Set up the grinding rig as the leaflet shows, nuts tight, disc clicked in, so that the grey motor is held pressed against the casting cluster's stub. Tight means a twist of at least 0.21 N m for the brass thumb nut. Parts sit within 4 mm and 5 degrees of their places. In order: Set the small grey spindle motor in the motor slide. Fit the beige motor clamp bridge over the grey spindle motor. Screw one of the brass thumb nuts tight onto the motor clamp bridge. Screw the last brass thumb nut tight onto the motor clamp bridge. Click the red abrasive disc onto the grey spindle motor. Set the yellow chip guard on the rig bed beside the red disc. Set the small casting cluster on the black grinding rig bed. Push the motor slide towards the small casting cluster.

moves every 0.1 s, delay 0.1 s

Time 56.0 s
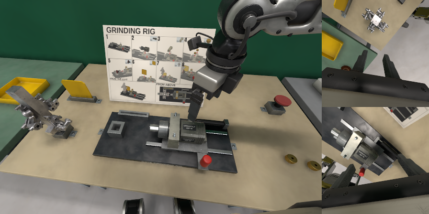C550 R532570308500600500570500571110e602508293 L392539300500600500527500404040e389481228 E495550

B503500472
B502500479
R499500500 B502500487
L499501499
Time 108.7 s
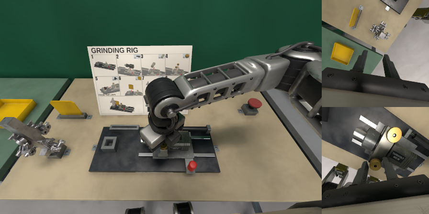C550 R503600291501600500567500574038e572540310 L392539299500600500527500404040e389481227 E495550

R500499500500441500500
R500500500500441500500e499488502
R500500500500441500500
R500500500500441500500
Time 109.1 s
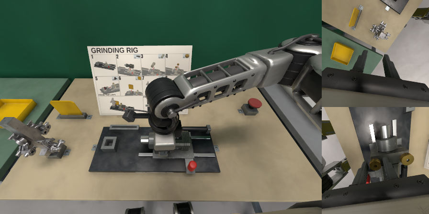C550 R503600291500600500484500599038e572536310 L392539299500600500527500404040e389481227 E495550

R500500500500441500500
R500500500500441500500
R500500500500441500500
R500500500500441500500
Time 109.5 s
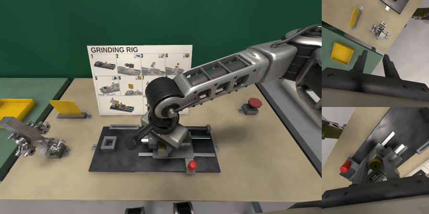C550 R503600291501600500419500559038e571533311 L392539299500600500527500404040e389481227 E495550

R500500500499441500500
R500500500499441500500
R500500500500441500500e498492501
R500500500500441500500
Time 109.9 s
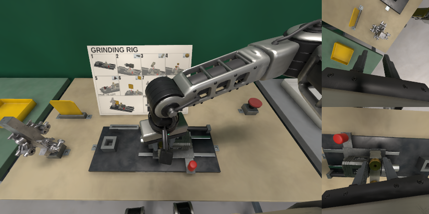C550 R503600291501600499407500463038e571531311 L392539299500600500527500404040e389481227 E495550

R500500500500441500500
R500500500500441500500
R500500500500441500500
R500500500500454500480
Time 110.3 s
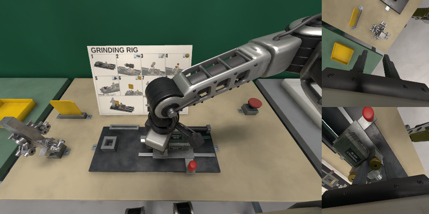C550 R503600291501600500471500404038e570529311 L392539299500600500527500404040e389481227 E495550

R500500500500478500500
hold
hold
R500500500500513500500
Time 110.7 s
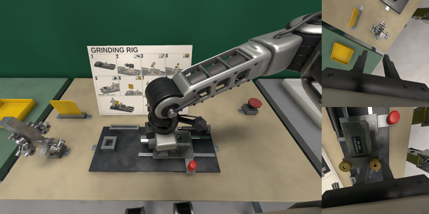C550 R503600291501600500513500401027e570528311 L392539299500600500527500404040e389481227 E495550

R500500500500537500500
R500500500500554500500e501501500
R500500500500558500500
R500500500500559500500
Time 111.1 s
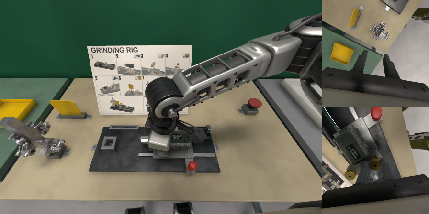C550 R503600291501600500466500406027e570529311 L392539299500600500527500404040e389481227 E495550

R500500500500559500500
R500499500500559500500
R500499500500559500500
R500499500500559500500
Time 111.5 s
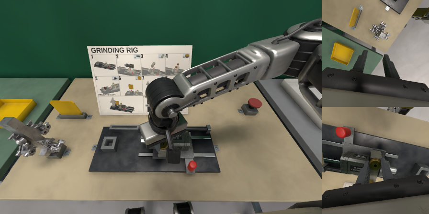C550 R503600291500600500405500468027e571531311 L392539299500600500527500404040e389481227 E495550

R500499500500560500500e501502500
R500499500500560500500
R499499500500559500500
R499499500500559500500
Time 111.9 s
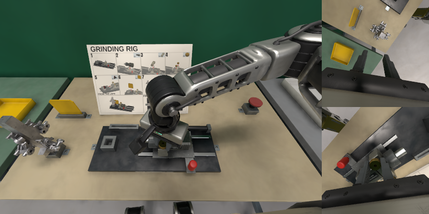C550 R503599292500600500416500554027e572532311 L391538299500600500527500404040e389481227 E495550

R499499500500559500500
R499499500500559500500
R499499500500559500500
R499499500500559500500
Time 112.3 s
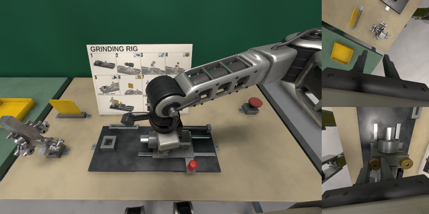C550 R503599291500600500490500599027e572535310 L392538299500600500527500404040e389481227 E495550

R499499500500559500500
R499499501500559500500
R499499501500559500500
R499499501500560500500
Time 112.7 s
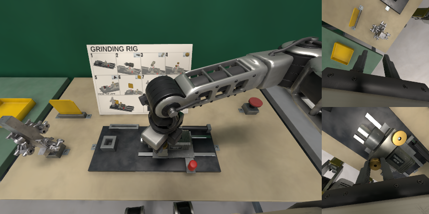C550 R503599291500600500571500570027e572539310 L392538299500600500527500404040e389481227 E495550

R499499501500560500500e500506498
R500499501500559500500
R500499501500559500500
R500499501500559500500
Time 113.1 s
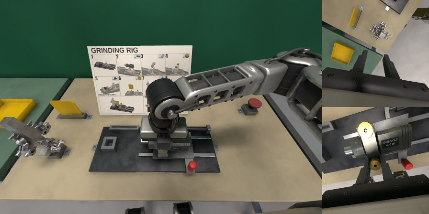C550 R503600291500600500599500488027e573544309 L392539299500600500527500404040e389481227 E495550

R500499501500559500500e501506499
R500499501500546500500
R500499501500522500500
R500499501500506500500
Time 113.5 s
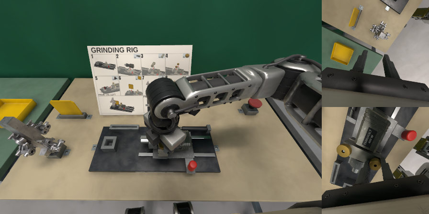C550 R503600291500600500564500423027e573547308 L392539299500600500527500404040e389481227 E495550

hold
hold
R500499501500499500511
hold
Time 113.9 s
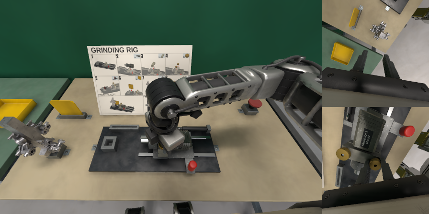C550 R503600291500600500555500416027e573547308 L392539299500600500527500404040e389481227 E495550

hold
hold
R500500499500487500500
R500500499500463500500
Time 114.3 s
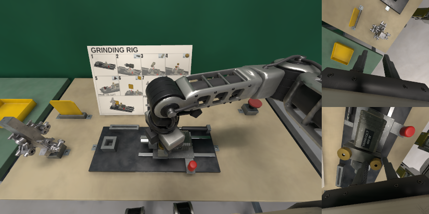C550 R503600292500600500557500418038e573547308 L392539299500600500527500404040e389481227 E495550

R500500500500446500500
R500500500500441500500
R500500500500441500500
R500500500500441500500
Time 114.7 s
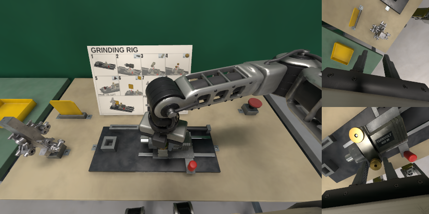C550 R503600291500600500599500483038e573544309 L392539299500600500527500404040e389481227 E495550

R500500500500441500500
R500500500500441500500e499489502
R500500500500441500500
R500500500500441500500
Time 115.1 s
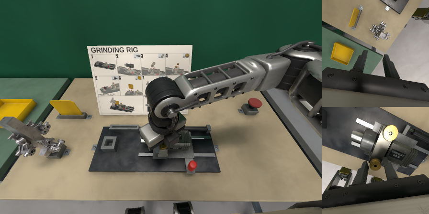C550 R503600292501600500575499566038e572540310 L392539299500600500527500404040e389481227 E495550

R500500500499441500500
R500499500499441500500
R500500500500441500500
R500500500500441501500
